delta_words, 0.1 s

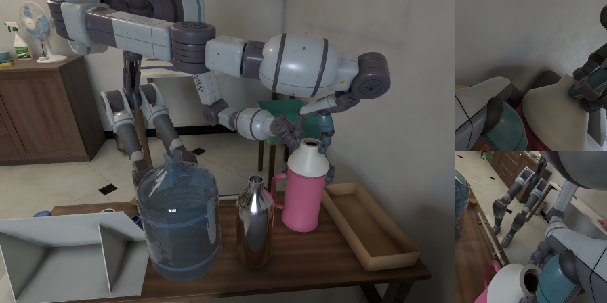R 244 386 712, 1 100 1, -61 0 79, 54, tips 20 20 153, 30 95 154, 5 95 155. L 253 507 725, -30 34 -89, -94 1 33, 112, tips 21 12 152, 29 -122 156, 5 -119 156. Camera 696, -1 50 87, 100 2 0

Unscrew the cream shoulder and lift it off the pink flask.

R left 1 up 6 near 1 tipnear 1 ccw 2 tipleft 1 close 15t501537491i499475494m501488496 L left 1 near 1 tipaway 0 close 15t501467504i500518503m500515500
